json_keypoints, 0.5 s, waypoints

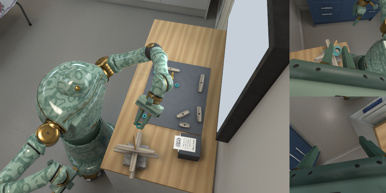R 338 -367 121, 0 0 -100, 9 100 0, 110. L 520 -26 328, -13 -75 -65, -98 17 0, 24. Base. Camera 770 -401 1239, -28 47 -84, 87 49 -1
{"right": {"points": [338.0, -366.6, 240.9, 332.1, -431.5, 121.0, 343.8, -302.1, 120.8]}, "left": {"points": [535.4, 64.1, 406.4, 498.0, -21.9, 328.4, 541.1, -29.5, 328.4]}, "base": [0.0, 0.0, 0.000]}

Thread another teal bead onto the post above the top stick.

{"right": {"points": [338.1, -366.6, 241.0, 332.2, -431.4, 121.0, 343.9, -301.9, 121.0]}, "left": {"points": [535.2, 23.7, 391.6, 508.6, -64.1, 313.5, 528.3, -67.8, 313.5]}}
